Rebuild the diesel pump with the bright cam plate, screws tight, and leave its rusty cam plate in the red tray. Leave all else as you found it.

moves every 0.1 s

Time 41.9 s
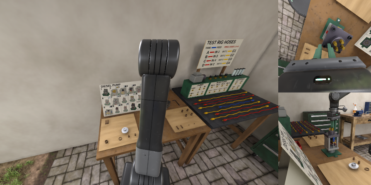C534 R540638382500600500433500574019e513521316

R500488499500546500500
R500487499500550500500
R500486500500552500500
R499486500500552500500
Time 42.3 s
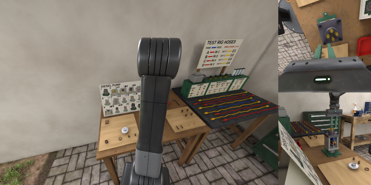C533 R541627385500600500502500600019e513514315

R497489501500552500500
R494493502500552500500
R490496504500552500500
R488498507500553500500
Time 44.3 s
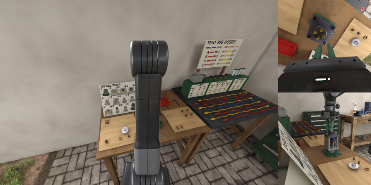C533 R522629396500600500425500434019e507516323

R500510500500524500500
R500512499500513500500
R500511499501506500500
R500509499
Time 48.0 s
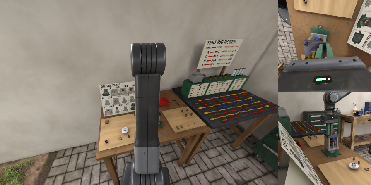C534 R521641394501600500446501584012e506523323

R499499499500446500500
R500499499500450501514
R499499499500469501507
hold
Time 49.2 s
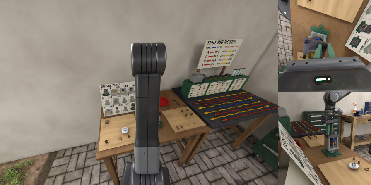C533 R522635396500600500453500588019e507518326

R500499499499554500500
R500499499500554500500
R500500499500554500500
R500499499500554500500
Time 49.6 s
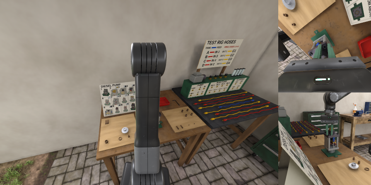C533 R522635396500600500533500594019e507518326

R500499499500554500500
R500499499500553500500
R500500499500553500500
R500500499500554500500
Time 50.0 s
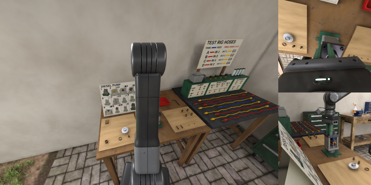C533 R522635396500600500592500539019e507518326

R500499499500554500500
R500499499500554500500
R500499499500554500500
R500500499500554500500
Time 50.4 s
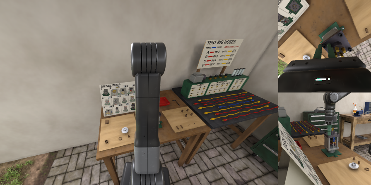C533 R522635396500600500595500468019e507518326

R500500500500553500500
R500499500500553500500
R500499499501554500500
R500499499501554500500
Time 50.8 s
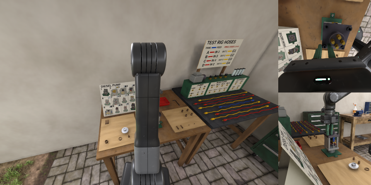C533 R522635396500600500531500405019e507518326

R500500499500554500500
R500500499500554500500
R500499499500554500500
R500499499500554500500
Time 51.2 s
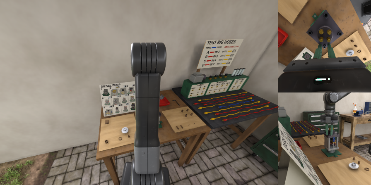C533 R522635396500600500450500413019e507518326

R500500499501553500500
R500500499501550500500
R500499499500531500500
R500499499500510500500
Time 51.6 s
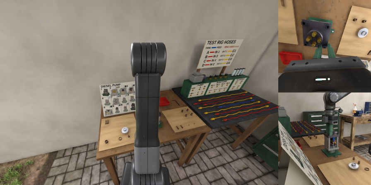C533 R522635396500600500411500455019e507518326

hold
hold
R500499499500500500481
hold
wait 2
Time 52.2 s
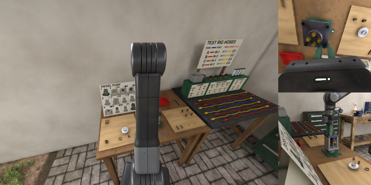C533 R522635396500600500410500456018e507518326

hold
hold
R499500499500487500500
R499500499500465500500
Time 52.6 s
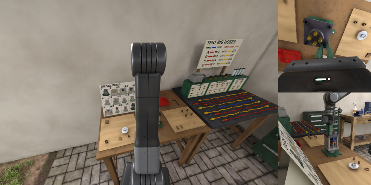C534 R521641394500600500419500441012e507523323

R499500499500451500500
R499500499500447500500
R499500499500446500500
R499500499500446500500
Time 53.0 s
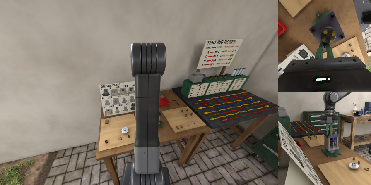C534 R521641394500600500487500401012e506523323

R499500499500446500500
R499500499500446500500
R499500499499445500500
R499500499499445500500
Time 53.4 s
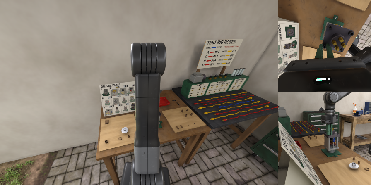C534 R521641394500600500565500424012e506523323

R499500498500446500500
R499499499500446500500
R499499499499446500500
R499499498499446500500
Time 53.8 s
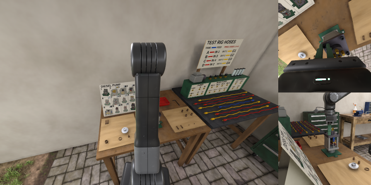C534 R521641394500600500600500496012e506523323

R499499498500446500500
R499499498500446501500
R499499498500446500500
R499500498500446500500
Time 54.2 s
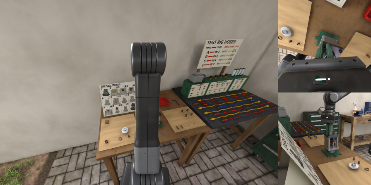C534 R521641394500600500570500571012e506523323

R499500498499446500500
R500500499499446500500
R500500499500446500500
R500499499500446500500
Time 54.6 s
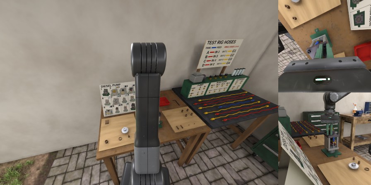C533 R522635397500600500496500600012e507518326

R500499499500446500500
R500499499500446500500
R499499499500446500500
R499499499500446500500
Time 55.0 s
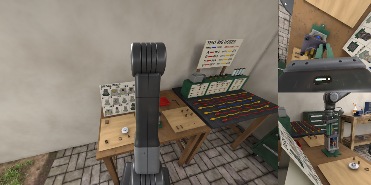C533 R522635396500600500430500572012e507518326

R500499499500459500514
R500500499500481500508
hold
hold
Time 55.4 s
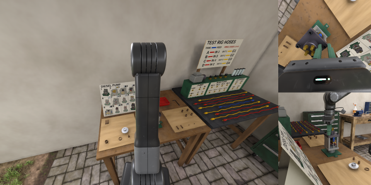C533 R522635396500600500409500541020e507518326

hold
R500499499
R500499499500512500500
R500499499500534500500
R500499499500549500500
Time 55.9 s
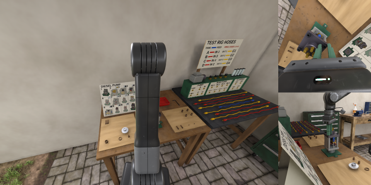C533 R522635396500600500421500562020e507518326

R500499499500554500500
R500500499500554500500
R500500499500554500500
R500499499500554500500
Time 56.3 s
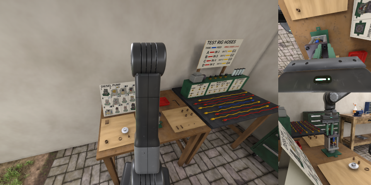C533 R522635396500600500493500600020e507518326

R500499499500553500500
R500499499500553500500
R500500499500554500500
R500500499500554500500
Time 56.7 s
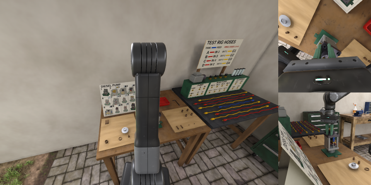C533 R522635396500600500568500573020e507518326

R500499499500554500500
R500499500500554500500
R500499500500554500500
R500500499500554500500
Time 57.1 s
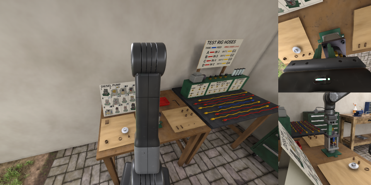C533 R522635397500600500600500509020e507518326

R500500499500553500500
R500499499500553500500
R500499499500554500500
R500499499500554500500
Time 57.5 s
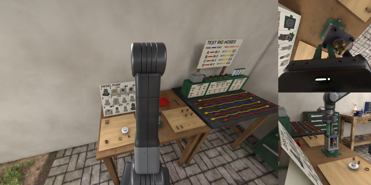C533 R522635396500600500566500425020e507518326

R500500499500554500500
R500500499500554500500
R500499499500554500500
R500499499500553500500
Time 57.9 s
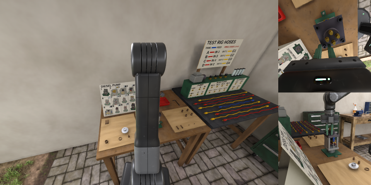C533 R522635396500600500489500401020e507518326

R500499499500553499500
R500500499500554499500
R499500499501554500500
R500499499501541500500
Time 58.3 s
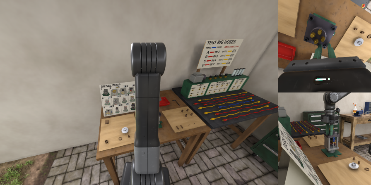C533 R522635396500600500426500433020e507518326

R500499499500519500500
R500499499500505500500
hold
hold
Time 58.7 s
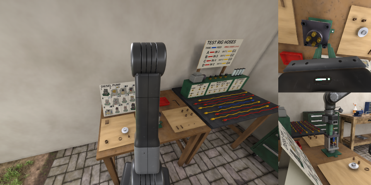C533 R522635396500600500410500456020e507518326

R500500499500499500481
hold
R500499499500500500500
R500499499
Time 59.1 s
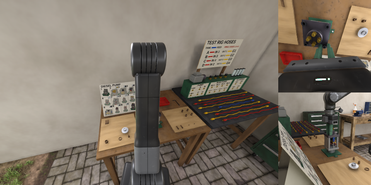C533 R522635396500600500411500455012e507518326

hold
hold
R499500499500488500500
R499499499500466500500
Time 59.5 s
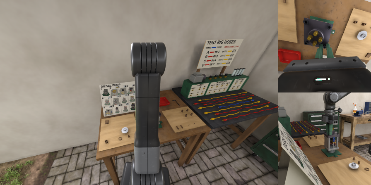C534 R521641394500600500419500442012e506523323

R499499499500451500500
R499499499500446500500
R499499499500445500500
R499499499500445500500
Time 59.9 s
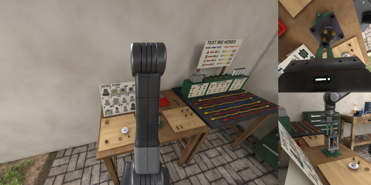C534 R521641394501600500487500401012e506523323

R499499499500446501500
R499499499499446501500
R499499499500445500500
R499499499500446500500
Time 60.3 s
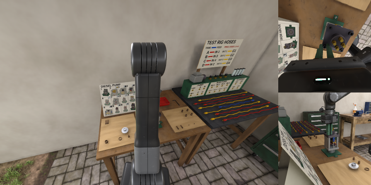C534 R521641394500600500565500424012e507523323

R499499498500446500500
R499499498500446500500
R499499498500446500500
R499499498500446500500
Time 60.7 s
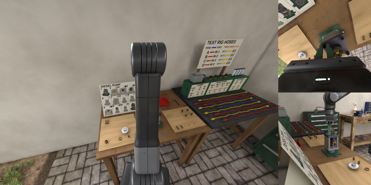C534 R521640394500600500599500486012e507523323

R499499498500446500500
R499499498499446500500
R500499498499446500500
R500499498500446500500
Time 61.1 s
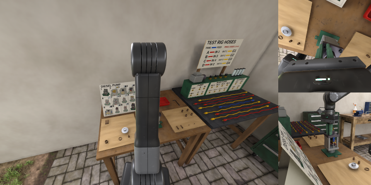C534 R521640393500600500577500564012e507523323

R500499499500446500500
R500499499500446500500
R500499499500446500500
R500499499500446500500
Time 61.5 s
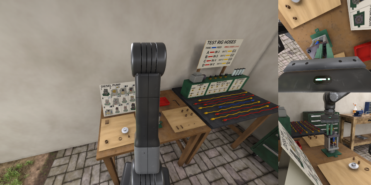C533 R522635396500600500495500600012e507518326

R500499499500446500500
R500499499500447500500
R500499499500447500500
R500499499500446500500
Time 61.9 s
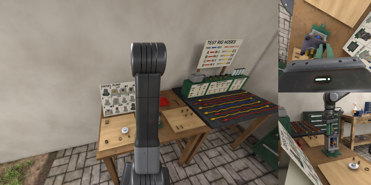C533 R522635396500600500423500564012e507518326

R500499499500458500515
R500499499500481500508
hold
hold
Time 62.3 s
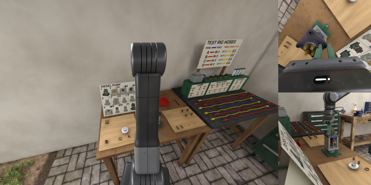C533 R522635396500600500409500541026e507518326

R500500499500500500500
R500500499
R500499499500512500500
R500499499501534500500
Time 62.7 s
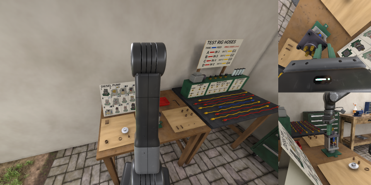C533 R522635396500600500416500554020e507518326

R500499499501549500500
R500500499500554500500
R500500499500554500500
R500499499500554500500
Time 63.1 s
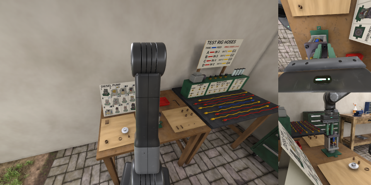C533 R522635396500600500482500598020e507518326

R500499499500554500500
R500499499500554500500
R500500499500553500500
R500500499500553500500
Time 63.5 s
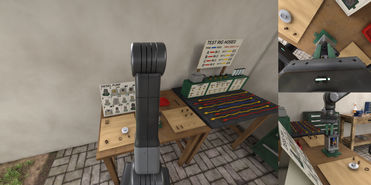C533 R522635396500600500560500580020e507518326

R500499499500554500500
R500499499500554500500
R500499499500554500500
R500500499500554500500
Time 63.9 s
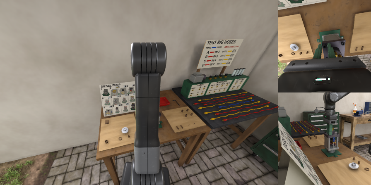C533 R522635396500600500600500509020e507518326

R500500499500554500500
R500499499500554500500
R500499499501553500500
R500499499501553500500
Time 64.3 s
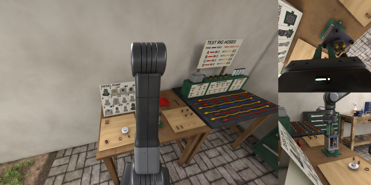C533 R522635396500600500580500441020e507518326

R500499499500554500500
R500500500500554500500
R500500500500554500500
R500499499500554500500
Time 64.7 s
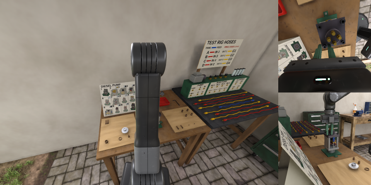C533 R522635397500600500510500401020e507518326

R500499499501554500500
R500499499501553500500
R500500499500553500500
R500500499500554500500
